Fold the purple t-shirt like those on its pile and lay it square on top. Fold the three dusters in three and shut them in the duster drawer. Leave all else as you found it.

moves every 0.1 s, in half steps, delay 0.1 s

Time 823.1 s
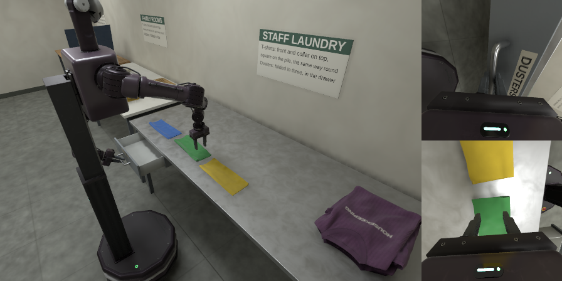C532 R475704554500600500417500444050e475596490 L334749584575557535546418535012e308642560

Re498496506 L473502479e497490473
L471502478
L473502479
L469502478
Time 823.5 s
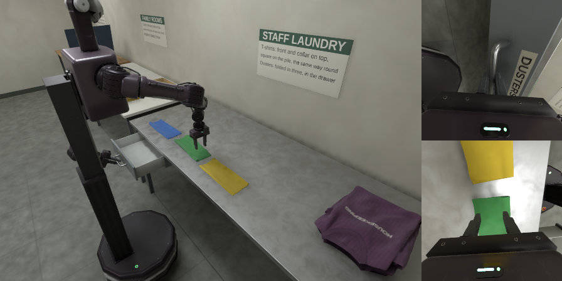C532 R475704554500600500417500444050e475595491 L330749581574558535547419536012e307640557

L477502483
L490502494
hold
hold
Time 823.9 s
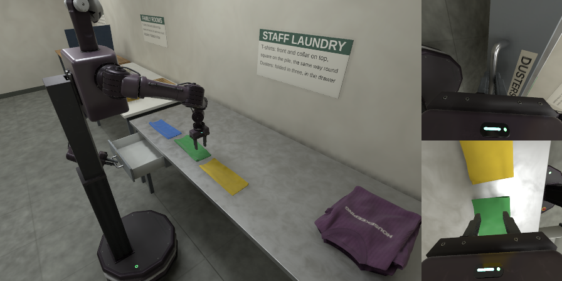C532 R475704554500600500417500444050e475595491 L326749578575557535545418535012e306640554

hold
L491502495
L484502488
L478502486
